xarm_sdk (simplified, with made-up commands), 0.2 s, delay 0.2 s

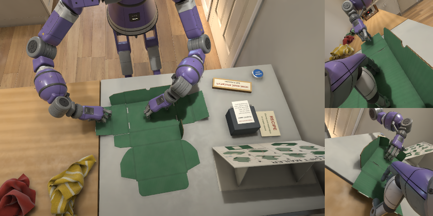R 452 -247 20, 1 11 -99, 7 99 11, 33, tips 16 13 108, 16 78 108, 6 44 74, -10 40 66. L 464 22 16, 1 -1 -100, -7 100 -1, 75, tips 16 1 124, 21 -90 125, 5 -89 124, -12 -92 122. Base. Camera 963 -49 1030, -45 9 -89, 21 98 -1
right.set_servo_cartesian([451.9, -247.5, 19.7, 173.6, 0.2, 175.8])
right.set_gripper_position(290)
right.move_thumb(15.7, 13.0, 108.3)
right.move_index(15.9, 78.1, 107.6)
right.move_middle(6.1, 43.5, 74.0)
right.move_ring(-10.0, 40.2, 66.1)
left.set_servo_cartesian([463.7, 22.0, 16.2, -179.4, 0.4, -176.0])
left.set_gripper_position(666)
left.move_thumb(15.7, 0.8, 123.8)
left.move_index(21.0, -90.0, 125.2)
left.move_middle(4.7, -88.9, 124.5)
left.move_ring(-12.3, -92.3, 121.8)
base.move(0.0, 0.0, 0.0)

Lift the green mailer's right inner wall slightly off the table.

right.set_servo_cartesian([453.2, -228.9, 45.4, 173.3, 0.0, 175.9])
right.set_gripper_position(245)
right.move_thumb(16.0, 17.9, 105.4)
right.move_index(15.7, 78.1, 107.6)
right.move_middle(6.9, 43.5, 74.5)
right.move_ring(-10.0, 40.2, 66.2)
left.set_servo_cartesian([462.3, 25.0, -1.7, -180.1, 0.0, -175.9])
left.set_gripper_position(646)
left.move_thumb(14.8, -3.6, 124.9)
left.move_index(21.0, -91.2, 125.4)
left.move_middle(3.8, -90.6, 125.8)
left.move_ring(-12.2, -91.8, 122.1)
base.move(0.0, 0.1, 0.0)
